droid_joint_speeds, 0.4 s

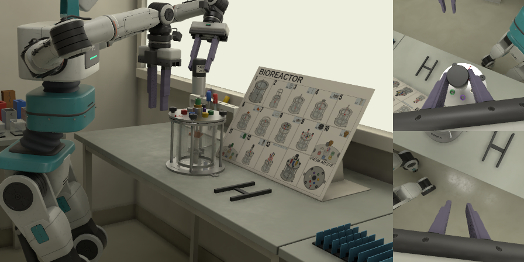R joints 120 58 -99 111 -70 100 2, 400 -270 280, 0 0 -100, 78 -62 0, 36. L joints 111 27 -93 67 137 -89 -64, 500 45 354, -19 -54 -82, -94 33 0, 47. Torso joints 349. Base. Camera 585 -1874 607, -4 97 -24, 100 5 4

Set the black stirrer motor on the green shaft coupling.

[0.00, 0.00, 0.00, 0.00, 0.00, 0.00, 0.00, 0.72, -0.05, 0.03, 0.00, 0.07, -0.04, 0.05, -0.01, 0.71, 0.000, 0.000, 0.000, 0.000]
